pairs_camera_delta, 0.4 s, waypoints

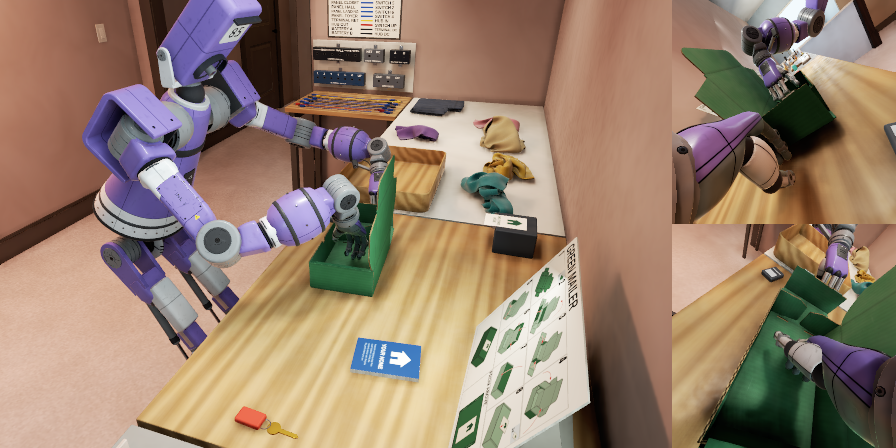R 20 97 1234, -11 96 24, 42 -18 89, 0, tips 64 96 80, 23 80 105, 5 85 111, -13 79 106. L 127 -22 1476, 6 98 20, 10 -20 97, 16, tips 15 -31 124, 21 -62 125, 4 -62 125, -13 -63 121. Base. Camera 701, -1 -89 -46

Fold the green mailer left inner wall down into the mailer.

R: position x=+1 y=+36 z=+19 rotation rx=+0.0 ry=+0.1 rz=-0.3 thumb thumb_x=+0 thumb_y=+0 thumb_z=+0 index index_x=+0 index_y=+0 index_z=+0 middle middle_x=+0 middle_y=+0 middle_z=+0 ring ring_x=+0 ring_y=+0 ring_z=+0 | L: position x=-6 y=+16 z=-19 rotation rx=-5.9 ry=+0.2 rz=+0.8 grip=+1 thumb thumb_x=+0 thumb_y=+0 thumb_z=+0 index index_x=+0 index_y=+0 index_z=+0 middle middle_x=+0 middle_y=+0 middle_z=+0 ring ring_x=+0 ring_y=+0 ring_z=+0
